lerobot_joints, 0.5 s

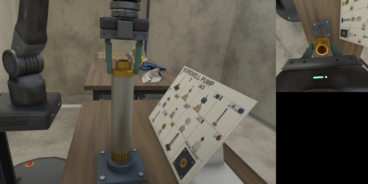R joints 38 34 63 0 82 56, 451 -394 1032, 0 0 -100, 100 -7 0, 58. Torso joints 387. Base. Camera 406 -839 1129, 18 92 -33, 98 -17 6
{"j1.pos": 38.4, "j2.pos": 34.0, "j3.pos": 63.4, "j4.pos": -0.1, "j5.pos": 82.5, "j6.pos": 55.6, "grip.pos": 53, "t1.pos": 387.3, "forward.pos": 0.0, "left.pos": 0.0, "turn_left.pos": 0.0}

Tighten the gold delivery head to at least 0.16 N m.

{"j1.pos": 38.4, "j2.pos": 34.0, "j3.pos": 63.6, "j4.pos": 0.0, "j5.pos": 82.4, "j6.pos": 115.4, "grip.pos": 44, "t1.pos": 387.2, "forward.pos": 0.0, "left.pos": 0.0, "turn_left.pos": 0.0}
